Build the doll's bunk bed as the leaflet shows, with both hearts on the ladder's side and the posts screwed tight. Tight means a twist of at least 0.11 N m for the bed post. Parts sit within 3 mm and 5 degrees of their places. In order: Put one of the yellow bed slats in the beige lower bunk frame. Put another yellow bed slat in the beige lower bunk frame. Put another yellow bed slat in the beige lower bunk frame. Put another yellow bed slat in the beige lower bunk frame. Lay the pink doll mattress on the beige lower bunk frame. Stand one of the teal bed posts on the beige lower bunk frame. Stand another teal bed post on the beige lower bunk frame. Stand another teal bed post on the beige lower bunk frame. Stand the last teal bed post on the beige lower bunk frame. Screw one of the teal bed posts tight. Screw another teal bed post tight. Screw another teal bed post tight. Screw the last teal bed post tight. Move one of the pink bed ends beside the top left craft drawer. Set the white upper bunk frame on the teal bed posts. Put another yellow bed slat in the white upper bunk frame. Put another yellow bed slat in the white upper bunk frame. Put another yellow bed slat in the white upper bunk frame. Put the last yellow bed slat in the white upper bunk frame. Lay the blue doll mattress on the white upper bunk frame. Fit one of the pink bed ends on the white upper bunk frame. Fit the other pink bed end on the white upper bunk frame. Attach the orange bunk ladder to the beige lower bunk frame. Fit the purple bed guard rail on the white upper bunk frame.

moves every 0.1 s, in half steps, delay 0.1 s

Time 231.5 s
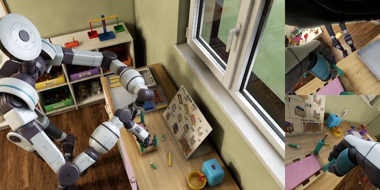C546 R480861493499600499581500442014t522539653i534570654m508576655e379831429 L460861548499600500597501526013t524459653i534424654m508426653e421800636

R498498500500480500500i500501500m500501500 L500500500502480500500i500499500m500499500
R498500499500456500500t500500499i500501500m500501500 L500500500500456500500t500500499i500499500m500499500
R498500499500428500500t500498500i500503500m500502500e471460425 L499500502500428500500t500502500i500498500m500498500e461514561
R498500499500406500500t499494500i500509500m500507499 L499500502500404500500t499506500i500493500m500493500
R500498498502394500500t499491500i500512501m500508500 L499500502500392498500t498510500i500491500m501490500
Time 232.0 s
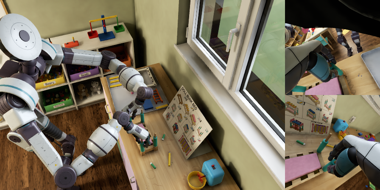C546 R480861493499600498594501466018t523537653i534572654m509579655e377828421 L459861548499600501586500551019t524462653i534421655m507423654e417802641

R498502499504392501500t499491500i500511501m500505500 L499500502498390499500t497507500i500494500m501493500e429514596
R500500498504398501500t500497500 L499498502496396499500i500498500
R501498496504406501500t500501500 L500498502496404499500
R501500498504414501500e518444471 L500500500497410497500m501500501
R501500498504418501500 L498498500497414497500
